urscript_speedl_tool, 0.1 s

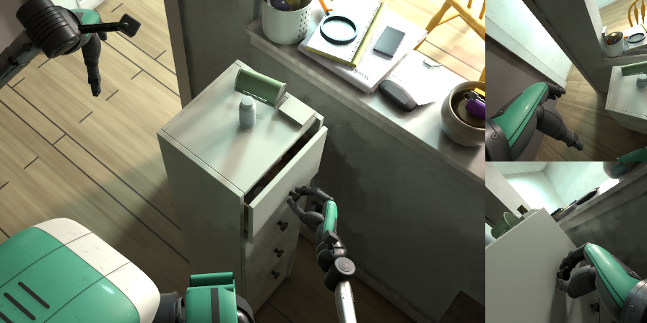R 124 1217 592, -73 27 63, 65 0 76, 18, tips 16 28 124, 24 60 125, 6 63 125, -10 40 59, -21 40 54. L -249 749 621, 0 100 0, 8 0 -100, 96, tips 15 12 123, 21 -106 124, 4 -106 125, -13 -107 122, -28 -104 102. Camera 1274, 0 87 49, 100 0 0

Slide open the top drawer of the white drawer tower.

speedl(in_tool([-0.048, -0.001, -0.168, 0.01, 0.01, 0.03]), a=5) # right
rq_move(249) # right
set_thumb([0.000, 0.000, 0.000]) # right
set_index([0.000, 0.000, 0.000]) # right
set_middle([0.000, 0.000, 0.000]) # right
set_ring([0.000, 0.000, 0.000]) # right
set_little([0.000, 0.000, 0.000]) # right
speedl(in_tool([0.000, 0.000, 0.000, 0.00, 0.00, 0.00]), a=5) # left
rq_move(0) # left
set_thumb([0.000, 0.000, 0.000]) # left
set_index([0.000, 0.000, 0.000]) # left
set_middle([0.000, 0.000, 0.000]) # left
set_ring([0.000, 0.000, 0.000]) # left
set_little([0.000, 0.000, 0.000]) # left
